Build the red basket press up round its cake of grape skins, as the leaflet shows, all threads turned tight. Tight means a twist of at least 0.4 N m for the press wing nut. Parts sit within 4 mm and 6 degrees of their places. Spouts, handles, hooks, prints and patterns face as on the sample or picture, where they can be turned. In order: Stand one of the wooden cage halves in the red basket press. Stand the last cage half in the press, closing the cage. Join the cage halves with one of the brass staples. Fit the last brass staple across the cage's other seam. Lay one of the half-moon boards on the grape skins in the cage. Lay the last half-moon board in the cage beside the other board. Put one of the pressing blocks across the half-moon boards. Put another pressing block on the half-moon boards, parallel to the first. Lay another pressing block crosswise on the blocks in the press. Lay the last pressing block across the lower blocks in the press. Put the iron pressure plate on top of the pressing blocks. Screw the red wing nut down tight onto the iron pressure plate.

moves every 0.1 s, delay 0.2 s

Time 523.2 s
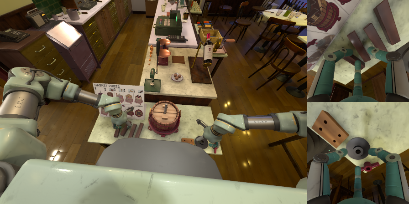C554 R576667302500600500598500522058t500463646i533519646m468519646e629567280 L450670327500600499592499461038t500535647i520489646m480488647e396567319 E505554

L500511500
L500509499
L500506499
L499505499
hold
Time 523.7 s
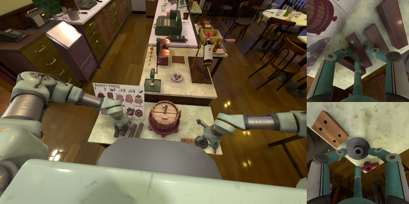C554 R576667302500600500598500522058t500463646i533519646m468519646e629567280 L450675328500600500592499461038t500535647i520489646m480488647e397570319 E505554

hold
hold
L500499499
hold
hold
Lt500491500i495502500m505503500
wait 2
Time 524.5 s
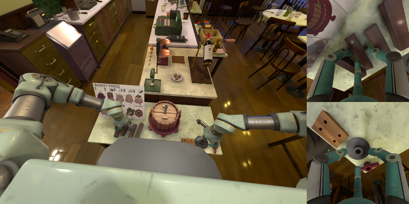C554 R576667302500600500598500522058t500463646i533519646m468519646e629567280 L450676328500600500592499461036t500534647i519489646m481489647e397571318 E505554

Lt500497500
Lt500496499i497502500m503502499
Lt500494498i496504499m504503498
Lt500493498i495505499m505504498
Lt500492498i495505498m505505497
Lt500492497i495506497m506506496
Lt500491497i495506496
hold
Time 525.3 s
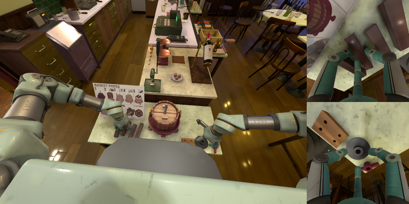C554 R576667302500600500598500522058t500463646i533519646m468519646e629567280 L450676328500600500592499461026t500527647i515491647m485491647e397571318 E505554

hold
L500490499
L501479499
L503461500
L508447501500499501500
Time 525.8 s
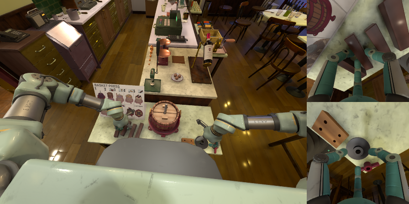C554 R576667302500600500598500522058t500463646i533519646m468519646e629567280 L450675327501600500592499461025t500527647i515491647m485491646e397570318 E505554

L517438502500498500500
L527435503500497500500
L538439504500495500500
L547443505500494500500
L554449506500493500500
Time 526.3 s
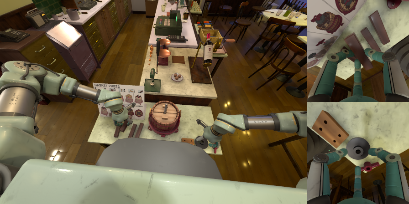C554 R576667302500600500598500522058t500463646i533519646m468519646e629567280 L456654329501600500593499464025t500527647i515491647m485491646e398556321 E505554

Re499501501 L557451507500493500500e547474523
Re499497503 L558453507500493500500e550474520
L558453507500493500500
L559454507500493500500
L559454507500493499500
